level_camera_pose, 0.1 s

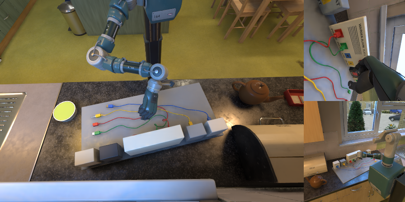R -65 641 260, -63 76 -16, 24 0 -97, 17, tips 15 24 125, 15 70 125, 6 43 74, -10 40 66, -22 39 60. Base. Camera 769, -2 89 46, 100 3 0
R484660315437576484524500403017t500500500i500500500m500500500r500500500l500500500 B500500500

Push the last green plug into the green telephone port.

B497454500
